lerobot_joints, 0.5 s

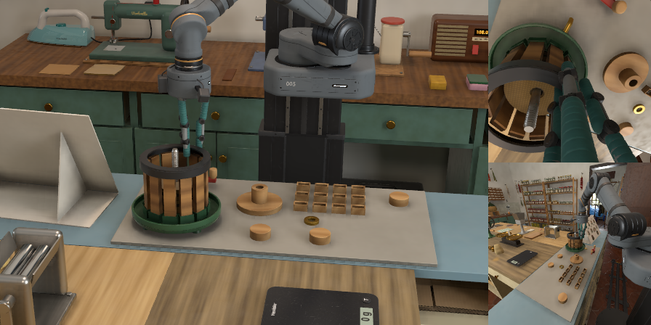R joints -37 85 45 77 -18 68 38, 480 -239 161, 0 0 -100, -96 27 0, 24. Torso joints 855. Camera 2239 97 894, -91 -11 -40, -12 99 1
{"j1.pos": -36.7, "j2.pos": 85.3, "j3.pos": 45.0, "j4.pos": 77.2, "j5.pos": -18.3, "j6.pos": 67.6, "j7.pos": 38.3, "grip.pos": 19, "t1.pos": 854.8}

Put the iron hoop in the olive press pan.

{"j1.pos": -37.6, "j2.pos": 86.4, "j3.pos": 46.3, "j4.pos": 77.9, "j5.pos": -17.0, "j6.pos": 64.8, "j7.pos": 38.8, "grip.pos": 11, "t1.pos": 854.7}
